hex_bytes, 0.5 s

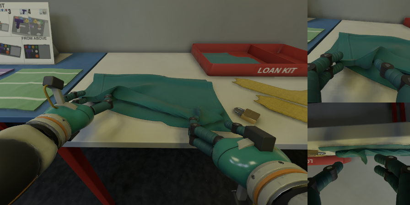R 133 212 189, 2 40 92, -100 0 2, 56, tips 0 -37 145, 12 36 147, -12 36 147. L -166 206 285, 3 26 96, 100 -2 -2, 56, tips 0 37 146, 12 -36 147, -12 -36 146. Base. Head 0 38. Camera 1055, 0 62 79, 100 0 0

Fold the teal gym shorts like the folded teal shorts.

7BA7D97397F88637FB8A38007F07FF80080080080080D7FF8797A87097FF7167F78A080080D7FF8007F17FF8007F17FF800800800800800
